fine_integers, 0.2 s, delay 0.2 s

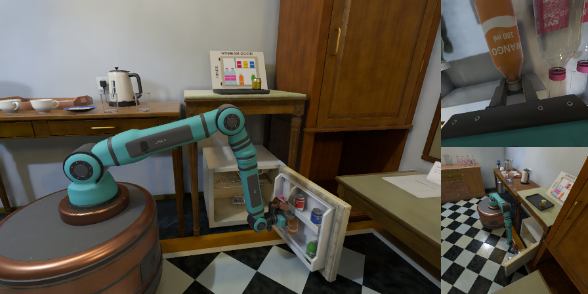R 927 -389 265, 95 -30 -3, 30 96 0, 29. Base. Camera 18 -961 967, 56 77 -31, 81 -59 0
92749,-38947,26523,2386,15862,-2347,2877,0,0,0

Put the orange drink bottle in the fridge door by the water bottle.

93965,-39364,24564,2344,15541,-2370,2488,8,14,0
